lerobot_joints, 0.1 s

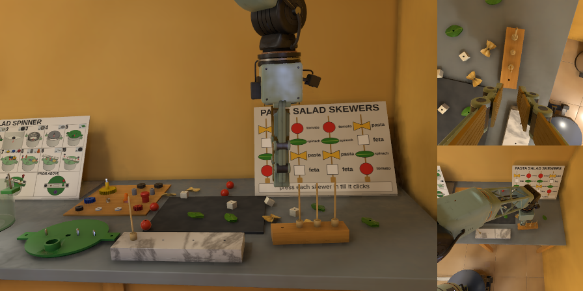R joints -11 40 91 1 50 39, 847 161 164, -1 1 -100, -48 -88 0, 30. Torso joints 155. Base. Camera 405 -496 404, 40 89 -21, 90 -42 -6
{"j1.pos": -11.0, "j2.pos": 39.8, "j3.pos": 90.7, "j4.pos": 0.7, "j5.pos": 50.2, "j6.pos": 39.0, "grip.pos": 17, "t1.pos": 155.0, "forward.pos": 0.0, "left.pos": 0.0, "turn_left.pos": 0.0}

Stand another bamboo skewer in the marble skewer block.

{"j1.pos": -10.1, "j2.pos": 41.0, "j3.pos": 87.1, "j4.pos": -0.2, "j5.pos": 51.9, "j6.pos": 38.2, "grip.pos": 17, "t1.pos": 155.0, "forward.pos": -0.1, "left.pos": 0.1, "turn_left.pos": 0.0}
